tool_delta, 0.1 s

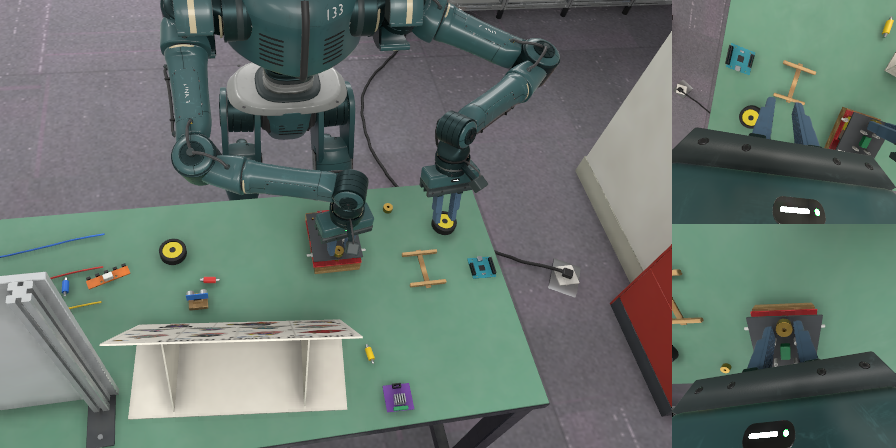R 113 1111 686, 0 100 0, -94 0 -35, 28. L 332 1038 735, 9 95 -30, -96 1 -26, 25. Base. Camera 1194, 8 83 56, 100 -9 0

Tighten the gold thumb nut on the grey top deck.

R500500500500500439500 L500500500 B500500500
